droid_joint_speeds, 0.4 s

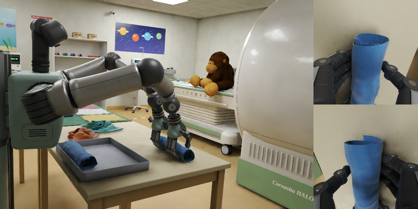R joints 112 13 -117 84 -61 8 -30, 656 -42 836, 30 7 -95, -93 -20 -31, 50, tips 0 -38 145, 23 31 147, 0 30 147, -23 30 146. L joints 118 14 -124 92 -62 8 -1, 630 97 835, 29 7 -95, 93 20 30, 50, tips 0 37 145, 23 -25 146, 0 -31 147, -23 -31 147. Torso joints 572. Base. Camera 109 -1158 1233, 34 93 -15, 94 -34 5

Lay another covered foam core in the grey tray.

[0.07, -0.01, 0.04, -0.05, -0.09, 0.13, -0.04, 0.72, 0.000, 0.000, 0.000, 0.000, 0.000, 0.000, 0.000, 0.000, 0.000, 0.000, 0.000, 0.000, 0.08, 0.00, 0.05, -0.03, -0.07, 0.13, -0.04, 0.72, 0.000, 0.000, 0.000, 0.000, 0.000, 0.000, 0.000, 0.000, 0.000, 0.000, 0.000, 0.000, 0.000, 0.000, 0.000, 0.000]
